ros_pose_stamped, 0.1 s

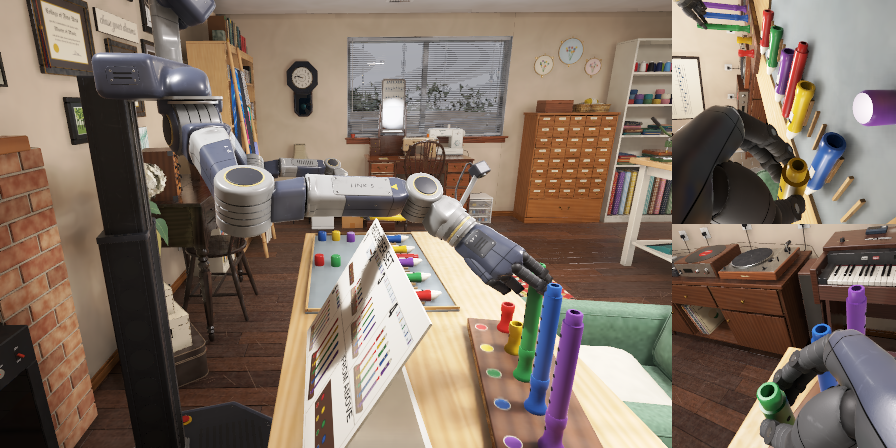R 613 -622 210, 75 -8 -66, -10 -99 0, 16, tips 17 29 124, 24 60 125, 8 61 124, -10 43 56, -22 41 51. L 635 231 99, 66 -22 -72, 25 97 -7, 17, tips 15 -30 124, 24 -63 125, 6 -62 125, -10 -42 56, -22 -42 51. Base. Camera 128 -1125 496, 26 92 -29, 96 -27 -1
right_pose: {position: {x: 0.6134, y: -0.6223, z: 0.2097}, orientation: {x: 0.909, y: -0.047, z: 0.414, w: 0.024}}
right_gripper: {position: 0.0163}
right_thumb: {thumb_x: 0.0168, thumb_y: 0.0289, thumb_z: 0.1242}
right_index: {index_x: 0.0240, index_y: 0.0597, index_z: 0.1252}
right_middle: {middle_x: 0.0080, middle_y: 0.0606, middle_z: 0.1244}
right_ring: {ring_x: -0.0097, ring_y: 0.0432, ring_z: 0.0558}
right_little: {little_x: -0.0216, little_y: 0.0414, little_z: 0.0507}
left_pose: {position: {x: 0.6350, y: 0.2312, z: 0.0989}, orientation: {x: 0.106, y: 0.920, z: -0.079, w: 0.369}}
left_gripper: {position: 0.0171}
left_thumb: {thumb_x: 0.0146, thumb_y: -0.0302, thumb_z: 0.1243}
left_index: {index_x: 0.0238, index_y: -0.0630, index_z: 0.1255}
left_middle: {middle_x: 0.0063, middle_y: -0.0616, middle_z: 0.1250}
left_ring: {ring_x: -0.0104, ring_y: -0.0421, ring_z: 0.0561}
left_little: {little_x: -0.0220, little_y: -0.0419, little_z: 0.0509}
base: {forward: 0.0000, left: 0.0000, turn_left: 0.000}

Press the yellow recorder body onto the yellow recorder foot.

right_pose: {position: {x: 0.6140, y: -0.6219, z: 0.1981}, orientation: {x: 0.911, y: -0.050, z: 0.408, w: 0.020}}
right_gripper: {position: 0.0017}
right_thumb: {thumb_x: 0.0166, thumb_y: 0.0586, thumb_z: 0.1123}
right_index: {index_x: 0.0213, index_y: 0.0466, index_z: 0.1201}
right_middle: {middle_x: 0.0055, middle_y: 0.0436, middle_z: 0.1161}
right_ring: {ring_x: -0.0098, ring_y: 0.0434, ring_z: 0.0556}
right_little: {little_x: -0.0209, little_y: 0.0406, little_z: 0.0513}
left_pose: {position: {x: 0.6360, y: 0.2304, z: 0.0988}, orientation: {x: 0.106, y: 0.920, z: -0.078, w: 0.368}}
left_gripper: {position: 0.0020}
left_thumb: {thumb_x: 0.0165, thumb_y: -0.0476, thumb_z: 0.1191}
left_index: {index_x: 0.0222, index_y: -0.0531, index_z: 0.1225}
left_middle: {middle_x: 0.0059, middle_y: -0.0536, middle_z: 0.1218}
left_ring: {ring_x: -0.0106, ring_y: -0.0423, ring_z: 0.0560}
left_little: {little_x: -0.0216, little_y: -0.0419, little_z: 0.0507}
